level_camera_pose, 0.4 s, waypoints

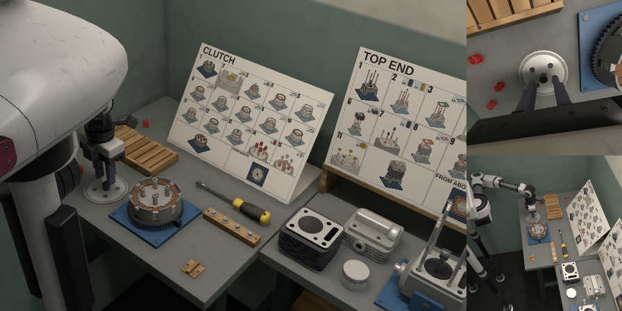R -270 797 965, 0 100 0, 80 0 -61, 32. Base. Camera 1643, 4 59 80, 100 -6 0
R432699491500600500580500439032 B500500500

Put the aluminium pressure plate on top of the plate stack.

R432706491500600500580500440032
